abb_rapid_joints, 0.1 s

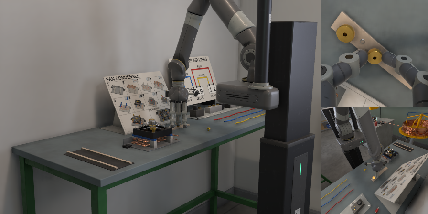R joints -4 34 3 126 -12 23 -129, 478 53 38, 0 0 -100, -72 70 0, 20, tips 0 -22 175, 30 107 171, 0 21 178, -30 108 170. Torso joints 849. Base. Camera -866 1416 466, 72 -67 -18, -68 -73 0
MoveAbsJ [-4.3,34.4,3.4,126.0,-12.1,22.9,-128.6], vmax, fine, tool0;
g_MoveTo 20.2;
Set_thumb [0.0,-22.4,175.5];
Set_index [30.3,106.6,171.1];
Set_middle [0.0,21.2,177.9];
Set_ring [-30.3,107.8,170.3];
Set_torso [848.8];
Set_base [0.0,0.0,0.0];

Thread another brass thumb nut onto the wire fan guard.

MoveAbsJ [-4.1,33.5,3.6,126.1,-12.3,23.7,-128.8], vmax, fine, tool0;
g_MoveTo 5.3;
Set_thumb [0.0,-18.1,174.3];
Set_index [30.3,112.3,166.6];
Set_middle [0.0,14.6,176.0];
Set_ring [-30.3,112.3,167.0];
Set_base [0.1,0.1,0.0];
